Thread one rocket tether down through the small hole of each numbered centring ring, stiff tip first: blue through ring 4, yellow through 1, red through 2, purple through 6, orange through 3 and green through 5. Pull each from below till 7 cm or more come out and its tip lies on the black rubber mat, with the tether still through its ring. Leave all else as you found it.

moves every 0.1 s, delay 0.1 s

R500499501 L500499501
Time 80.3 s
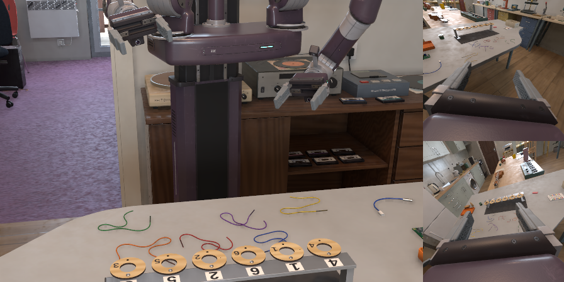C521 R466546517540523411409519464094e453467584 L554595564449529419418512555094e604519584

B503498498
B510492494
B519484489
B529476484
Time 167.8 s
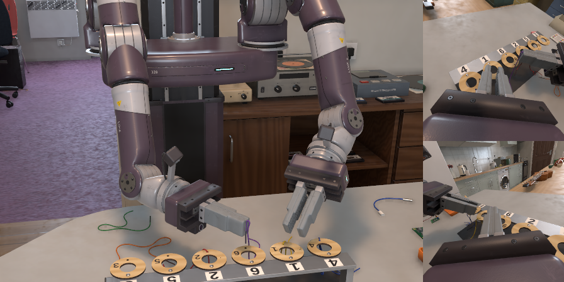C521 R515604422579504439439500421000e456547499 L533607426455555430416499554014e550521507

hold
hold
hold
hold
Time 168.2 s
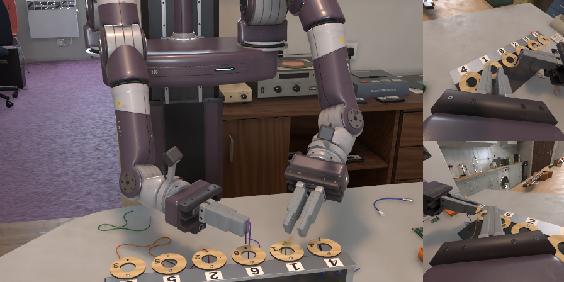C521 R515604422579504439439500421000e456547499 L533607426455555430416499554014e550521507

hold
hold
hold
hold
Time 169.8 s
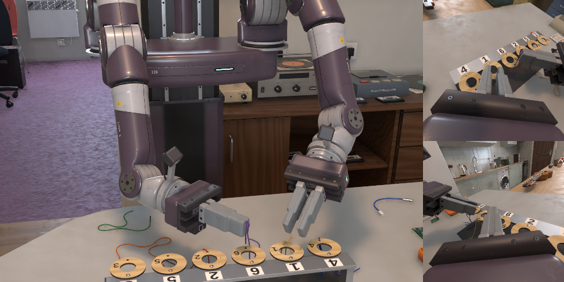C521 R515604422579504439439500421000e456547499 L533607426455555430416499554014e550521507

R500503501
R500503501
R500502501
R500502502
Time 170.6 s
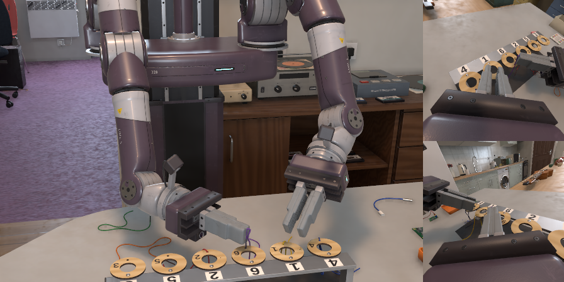C521 R515608422579504439439500421000e457550499 L533607426455555430416499554014e550521507

R499505502
R499504502
R500502501
R500501501
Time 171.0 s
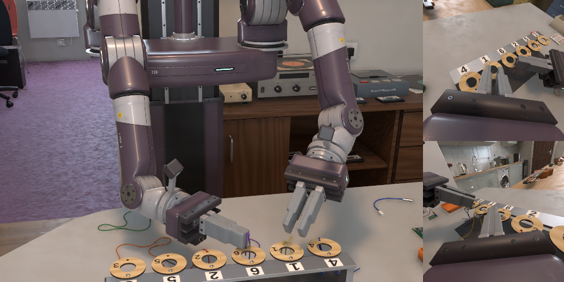C521 R515610423579504439439500421000e457552499 L533607426455555430416499554014e550521507

hold
hold
hold
hold
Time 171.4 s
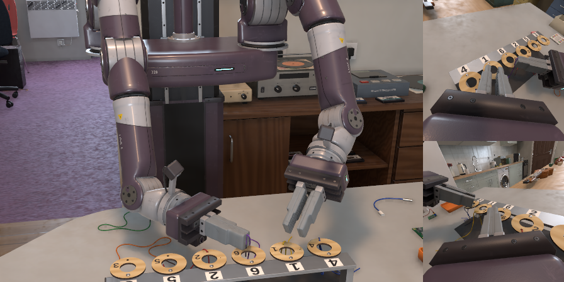C521 R515610423579504439439500421000e457553499 L533607426455555430416499554014e550521507

hold
hold
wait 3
R500498501500500500514
hold
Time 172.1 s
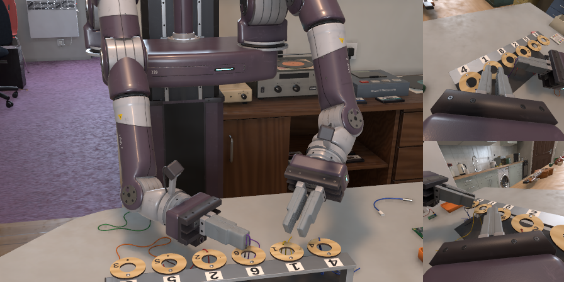C521 R515610423579505439439500421002e457552499 L533607426455555430416499554014e550521507

hold
hold
hold
hold
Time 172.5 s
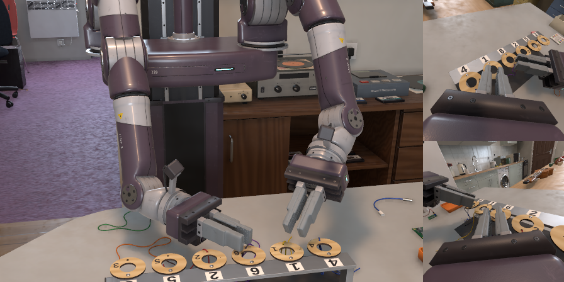C521 R515610423579505439439500421014e457552499 L533607426455555430416499554014e550521507

R499499501501500502500
R497499503506500507500
R495500505510500512500
R495500505513500517500
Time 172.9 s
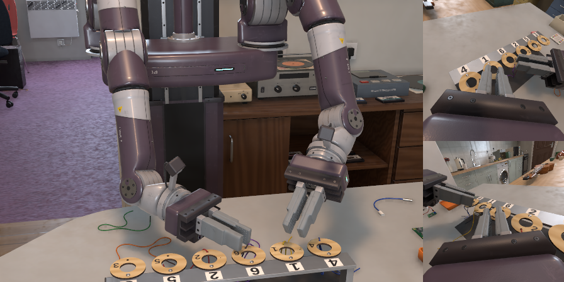C521 R514610423578516440439500421014e457545499 L533608426455555430416499554014e550521507

R494501506515500520500
R492503507515500519500
R489505510512500516500
R483506515507500509500
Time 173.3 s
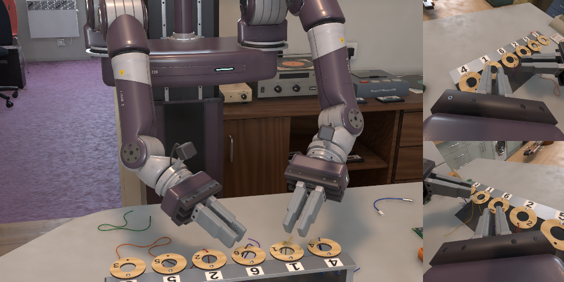C521 R511611426570547445438500421014e457530499 L533607426455555430416499554014e550521507

R480505517
R482501515
R487497511
R494497506
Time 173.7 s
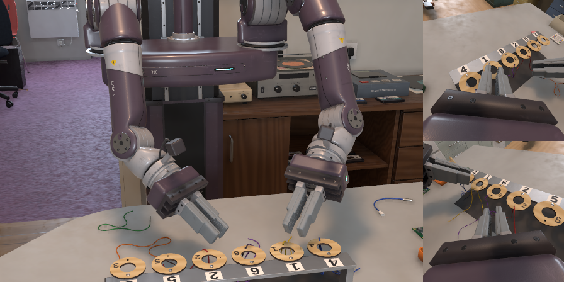C521 R504612432568550446438500421014e454526501 L533607426455555430416499554014e550521507

hold
hold
hold
hold
R500500500497500497507
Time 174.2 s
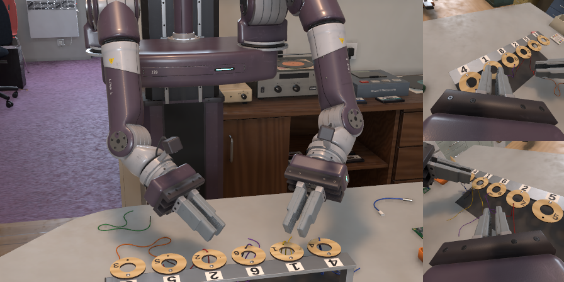C521 R503612432568550447438500421014e454526501 L533608426455555430416499554014e550521507

R501501499493501492500
R504505496490501487500
R506507492487502484500
R509509489486502483500
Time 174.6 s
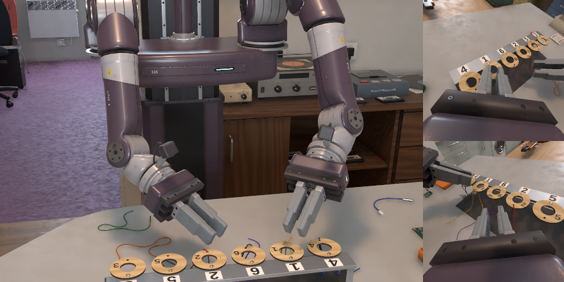C521 R505614430573535442438500422021e453538500 L533607426455555430416500554014e550521507

R511509488486502484500
R514509487489502488500
R515507486492501491500
R515503486
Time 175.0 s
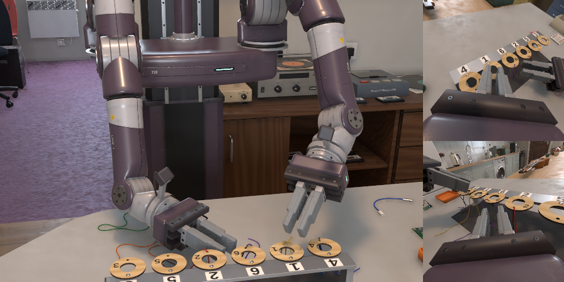C521 R510618424577509436436500423021e455558500 L533607426455555430416500554014e550521507

R513501489
R509499492500501500500
R506499496500501500487
R505499502e505497497
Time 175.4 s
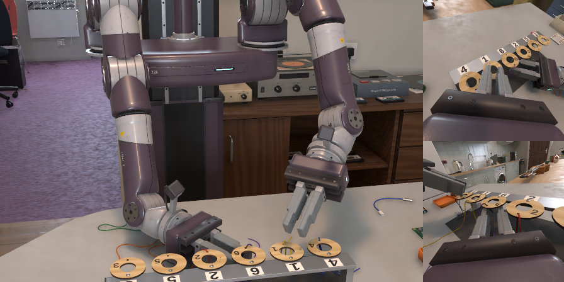C521 R515619420577505436436500423020e457562499 L533607426455555430416499554014e550521507

R505499506500500500493e505495498
Re503497500
hold
hold
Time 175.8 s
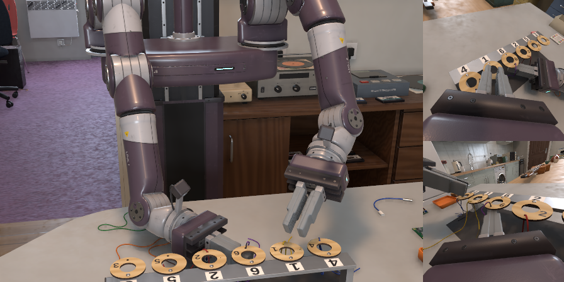C521 R517619421576506436436500423000e459561498 L533607426455555430416499554014e550521507

hold
hold
R500500501501500502500
R500502501503500504500
R500504501505500506500
